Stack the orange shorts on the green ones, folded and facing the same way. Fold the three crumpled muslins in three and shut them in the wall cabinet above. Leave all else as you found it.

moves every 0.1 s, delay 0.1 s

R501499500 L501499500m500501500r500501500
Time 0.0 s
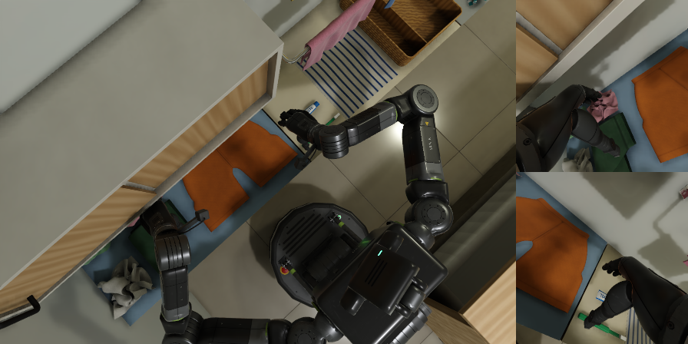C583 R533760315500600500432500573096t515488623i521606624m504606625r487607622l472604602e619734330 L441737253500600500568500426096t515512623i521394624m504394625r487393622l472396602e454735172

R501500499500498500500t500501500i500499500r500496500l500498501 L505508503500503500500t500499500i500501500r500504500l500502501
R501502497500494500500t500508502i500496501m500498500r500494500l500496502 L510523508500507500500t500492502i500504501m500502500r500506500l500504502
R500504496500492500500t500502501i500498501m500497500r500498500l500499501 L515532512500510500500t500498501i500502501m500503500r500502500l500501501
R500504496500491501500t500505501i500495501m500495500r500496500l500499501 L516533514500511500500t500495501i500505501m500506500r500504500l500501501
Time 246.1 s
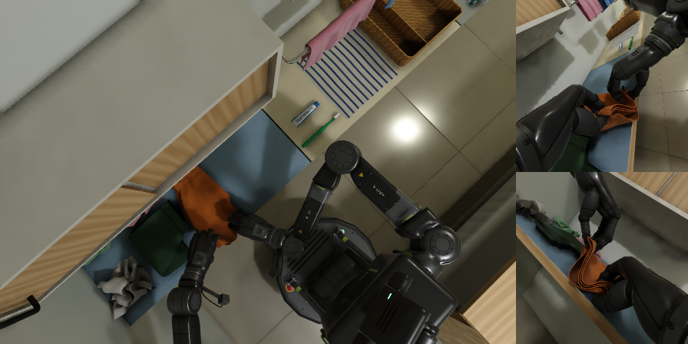C583 R485784243447582522424443531017t515531624i521563625m504564625r487562622l472564609e566736292 L468770231507596526475527407000t517454621i522440626m504442625r487447621l472446610e467731120

Rt501508498i500496499m500497499r500496500l500496500
R501499499t502517494i500491497m500495498r500495500l500495500
Rt500503500i500496500m500495500l500495500
Rr500495500l500494500
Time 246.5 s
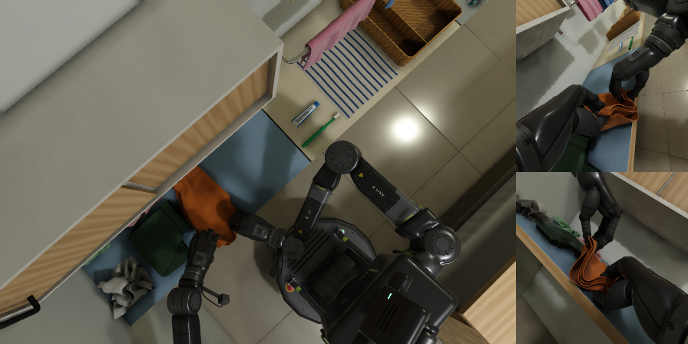C583 R485784243447582522424443531003t516540623i521558624m504559625r487557622l472559609e566736292 L468770231507596526475527407000t517454621i522440626m504442625r487447621l472446610e467731120

Rt499494501i500503500m500496500r500495500l500494500
Ri500503500m500495500r500495500l501494500
Rt500497500m500495500r500494500l501496500
Rm500495500
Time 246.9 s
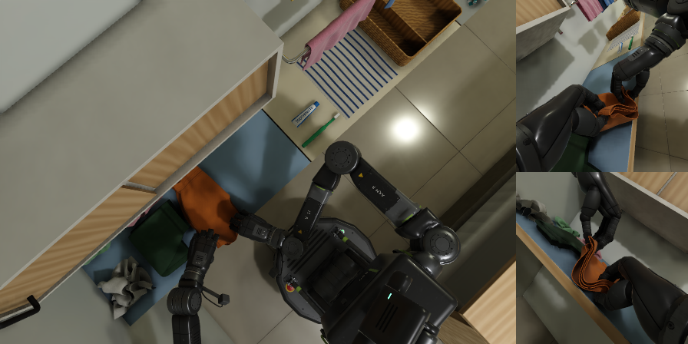C583 R485784243447582522424443531007t515535624i521559625m504554625r487551622l472552610e566736292 L468770231507596526475527407000t517454621i522440626m504442625r487447621l472446610e467731120

Rm500494499
Rt501511497i500494498m500497498r500502500l500502500
Rt502523492i499488496m500495497
Rt503531486i499484494m501493495
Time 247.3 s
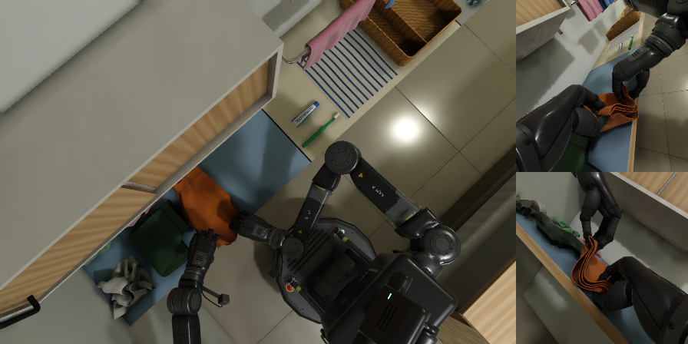C583 R485784243447582522424443531004t515534624i521559625m504549625r487547622l473550610e566736292 L468770231507596526475527407000t517454621i522440626m504442625r487447621l472446610e467731120

Rt503527488
Rm501490495r500499500l500499500
hold
Rt502526487i499485494
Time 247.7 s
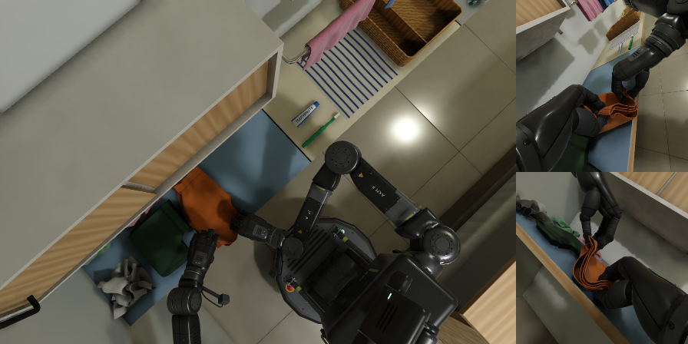C583 R485784243447582522424443531000t516541623i521556625m503552626r487549622l473551610e566736292 L468770231507596526475527407000t517454621i522440626m504442625r487447621l472446610e467731120

Rm502489494r500499500l500499500
Ri498485494
hold
hold
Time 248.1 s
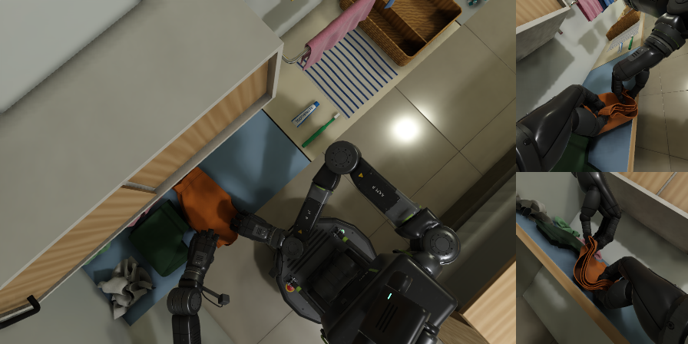C583 R485784243447582522424443531000t517541623i522556625m505552626r487548622l472550610e566736292 L468770231507596526475527407000t517454621i522440626m504442625r487447621l472446610e467731120

hold
R503493502500500499500 L502498500
R504488503e501489504 L503497500
R504486504499500499500e502487504 L503496501499499500500
R505486504499500498500 L503496501
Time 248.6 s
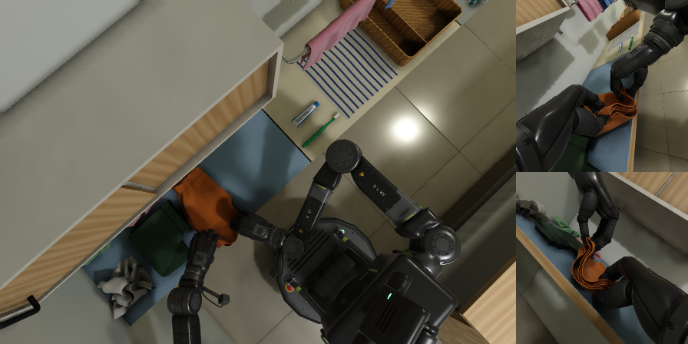C583 R486782244448582521424443531000t517541623i521556625m505551626r487548622l472550610e567734293 L468770231507596526475527407000t517454621i522440626m504442625r487447621l472446610e467731120

R506486505499500498500 L504497501499499501500
R506487505499500498500 L505497500499499501500
R506487505499500498500 L504497501499498501500
R506487505 L504497501
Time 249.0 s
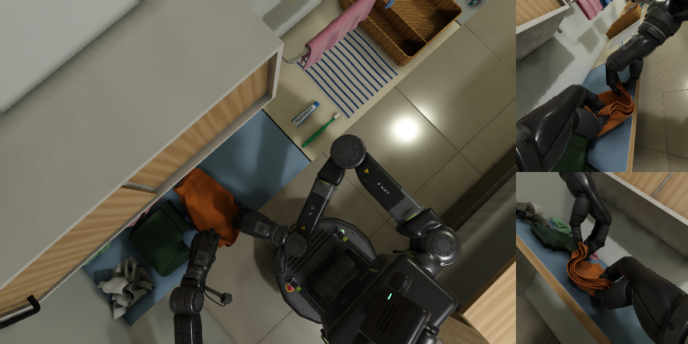C583 R487778245450584520422446532000t517541623i521556625m505551626r487548622l472550610e569730295 L469769231506597525476526406000t517454621i522440626m504442625r487447621l472446610e466730120

R506487505500500498500 L505497500499499500500
R507488505499500498500 L505497500499499500500
R508488506499500498500e507488506 L504498500
R507488506 L505498501500499500500
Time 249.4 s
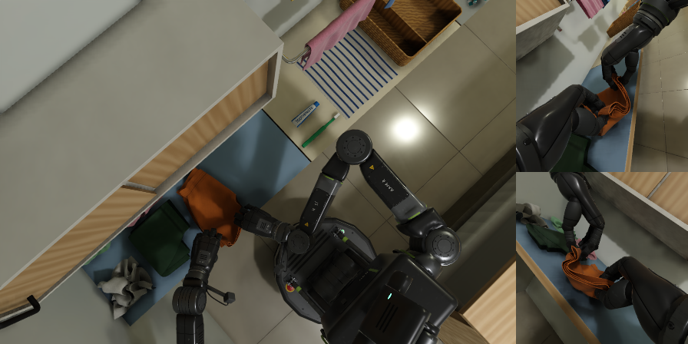C583 R490772248452586519421449533000t517541623i521556625m505551626r487548622l472550610e572726298 L471768231506597524478524406000t517454621i522440626m504442625r487447621l472446610e466729120

R505492504500500499500 L504498500500499500500
hold
hold
hold
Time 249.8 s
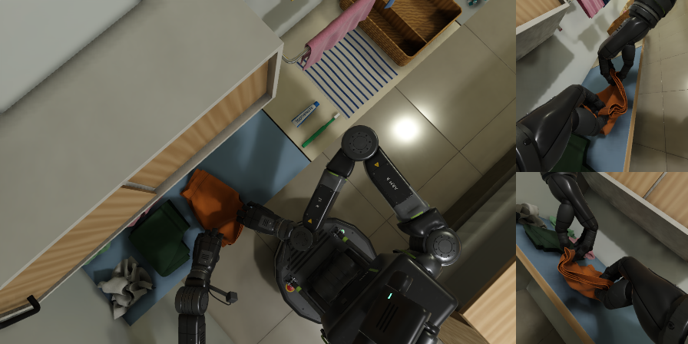C583 R492769249454587519420450533000t517541623i521556625m505551626r487548622l472550610e574723299 L472768231505597524479524405000t517454621i522440626m504442625r487447621l472446610e466729120

B496499500
B484497500
B468494500
B456492501
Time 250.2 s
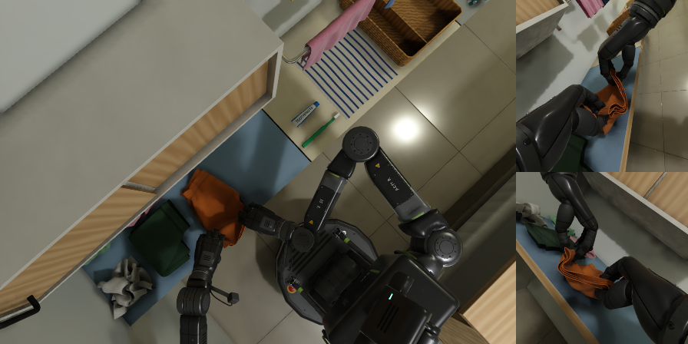C583 R494770248454587519419451533000t517541623i521556625m505551626r487548622l472550610e576723298 L474769230506597523479524405000t517454621i522440626m504442625r487447621l472446610e469729119

B451491501
B454492501
B465493500
B483496500
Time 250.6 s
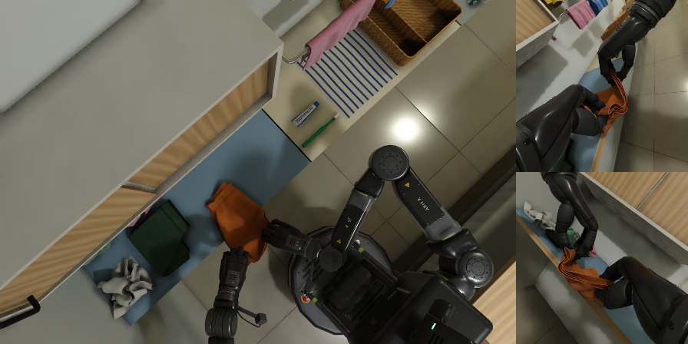C583 R513769234453586519420450532000t517541623i521556625m505551626r487548622l472550610e592723287 L493767216505597524479525405000t517454621i522440626m504442625r487447621l472446610e485729107

hold
hold
hold
hold
